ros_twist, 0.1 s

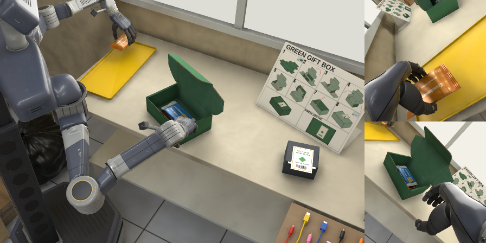R 398 -383 166, 17 12 -98, 80 56 21, 47, tips 15 16 124, 21 78 125, 4 78 125, -13 78 121, -28 80 109. L 604 376 83, 0 0 -100, -41 91 0, 67, tips 15 -6 124, 21 -88 125, 4 -88 125, -13 -88 121, -28 -84 109. Base. Camera -214 -1194 1263, 43 56 -71, 80 -59 2

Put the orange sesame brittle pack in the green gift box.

right_twist: {linear: {x: 0.000, y: 0.000, z: 0.000}, angular: {x: 0.00, y: 0.00, z: 0.00}}
right_gripper: {position: 0.046}
right_thumb: {thumb_x: 0.000, thumb_y: 0.000, thumb_z: 0.000}
right_index: {index_x: 0.000, index_y: 0.000, index_z: 0.000}
right_middle: {middle_x: 0.000, middle_y: 0.000, middle_z: 0.000}
right_ring: {ring_x: 0.000, ring_y: 0.000, ring_z: 0.000}
right_little: {little_x: 0.000, little_y: 0.000, little_z: 0.000}
left_twist: {linear: {x: -0.037, y: -0.137, z: 0.155}, angular: {x: 0.01, y: 0.00, z: 0.38}}
left_gripper: {position: 0.052}
left_thumb: {thumb_x: 0.000, thumb_y: 0.000, thumb_z: 0.000}
left_index: {index_x: 0.000, index_y: 0.000, index_z: 0.000}
left_middle: {middle_x: 0.000, middle_y: 0.000, middle_z: 0.000}
left_ring: {ring_x: 0.000, ring_y: 0.000, ring_z: 0.000}
left_little: {little_x: 0.000, little_y: 0.000, little_z: 0.000}
cmd_vel: {linear: {x: 0.000, y: 0.000}, angular: {z: 0.00}}
